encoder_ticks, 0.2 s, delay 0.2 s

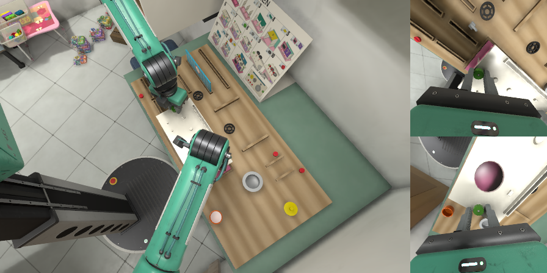R joints -3 24 -25 111 20 -97 83, 393 -220 949, 1 0 -100, 78 62 0, 32. L joints 63 19 -113 100 57 -66 -62, 412 32 948, 0 0 -100, 42 -91 0, 24. Torso joints 939. Base. Camera 320 -348 1620, 16 32 -93, 81 -58 -6
2014,2321,1758,3317,2275,944,2988,32,2766,2269,763,3180,2692,1299,1341,24,939,0,0,2048

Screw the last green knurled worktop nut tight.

2037,2365,1714,3316,2316,966,2841,23,2853,2224,649,3183,2737,1386,800,19,940,0,0,2048
